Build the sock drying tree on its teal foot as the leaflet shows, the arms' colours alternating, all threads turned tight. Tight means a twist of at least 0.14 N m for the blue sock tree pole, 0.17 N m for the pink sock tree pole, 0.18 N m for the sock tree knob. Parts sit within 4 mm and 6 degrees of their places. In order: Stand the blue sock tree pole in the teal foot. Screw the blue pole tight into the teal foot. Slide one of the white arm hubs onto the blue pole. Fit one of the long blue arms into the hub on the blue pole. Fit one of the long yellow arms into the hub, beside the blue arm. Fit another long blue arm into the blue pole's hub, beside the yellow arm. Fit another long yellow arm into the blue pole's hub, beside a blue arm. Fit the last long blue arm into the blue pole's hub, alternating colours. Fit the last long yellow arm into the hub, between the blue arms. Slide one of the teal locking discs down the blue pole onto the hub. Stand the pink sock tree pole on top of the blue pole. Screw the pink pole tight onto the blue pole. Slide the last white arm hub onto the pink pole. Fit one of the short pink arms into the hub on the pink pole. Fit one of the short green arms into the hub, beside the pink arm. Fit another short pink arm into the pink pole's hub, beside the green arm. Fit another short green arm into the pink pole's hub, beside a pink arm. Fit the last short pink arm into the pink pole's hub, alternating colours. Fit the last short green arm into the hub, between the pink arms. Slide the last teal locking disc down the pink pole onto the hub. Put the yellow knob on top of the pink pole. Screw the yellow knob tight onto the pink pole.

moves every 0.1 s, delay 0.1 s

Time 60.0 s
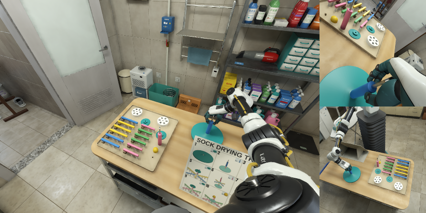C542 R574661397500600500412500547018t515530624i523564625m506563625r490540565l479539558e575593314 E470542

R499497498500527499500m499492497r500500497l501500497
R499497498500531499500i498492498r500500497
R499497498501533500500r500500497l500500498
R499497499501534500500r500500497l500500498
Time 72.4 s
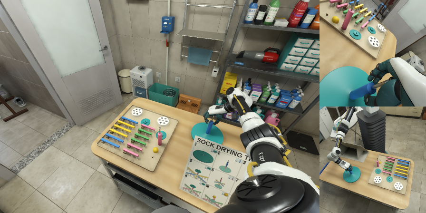C542 R574661397500600500410500544027t514525625i523568625m507568625r490540566l478539559e574593315 E470542

hold
hold
Rt500506500i500496500m500495500
R499497498500501500500
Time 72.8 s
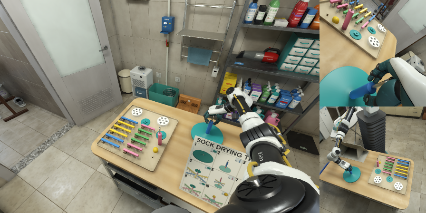C542 R574661397499600500410499544027t515526625i523568625m507568625r490540566l478539559e573593315 E470542

R499497498500502500500t500501500i500496500m500496500
R499498498500504500500t500504499i500500499m500500499
R499498498500511499500t501509497i500498499m500498498r500501498l501500499
R500498498500519499500t501515496i500496499m499496498r500500497l501500497
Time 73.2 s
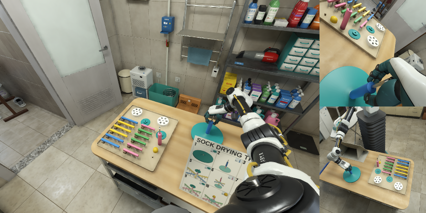C542 R574661397500600500413500549020t515529624i523564625m507563624r490540566l478539559e576594313 E470542

R499497498500526500500t502518494i499493498m499493497r500500497
R499497498501531500500t502519494i498492498m499492497r500500497l501500498
R498497498501534500500i498491497r500500497l500500498
R498497499501534500500r500500497l500500498
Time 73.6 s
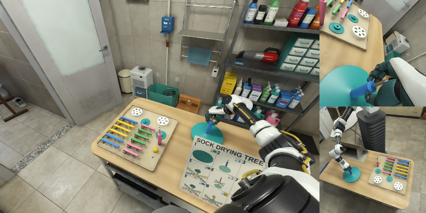C542 R574661397501600500433501575017t514531624i523564625m506562624r490540562l479540556e584594304 E470542

R498497499500533500500t503517495r500500497l500500498
R498497499500533500500r500501497l500501498
R498497499501534500500
R498497500501536500500t504516495i499492498m501494498r500501498l500501498
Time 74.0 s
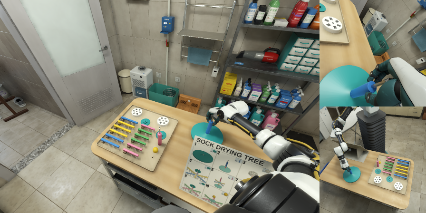C542 R574661396500600500471500596017t514531624i523564625m505562624r490541558l479540553e590594296 E470542

R498497500501537500500t504515495
R498497500500541500500i499493498r499501499
R498498500500548500500t503514496r499501499l500501499
R498497500500542499500m499494498r500501499
